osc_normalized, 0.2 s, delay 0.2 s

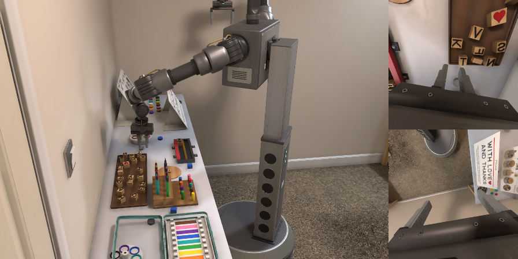R 343 -351 1389, 0 0 -100, 84 54 0, 110. L 508 322 844, 0 0 -100, 93 37 0, 27. Base. Camera -449 1698 1706, 39 -82 -42, -90 -43 -1

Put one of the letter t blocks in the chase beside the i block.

[0.000, 0.000, 0.000, 0.000, 0.000, 0.000, -1.00, 0.014, 0.018, -0.026, 0.003, -0.003, 0.018, 0.51, 0.000, 0.000, 0.000]
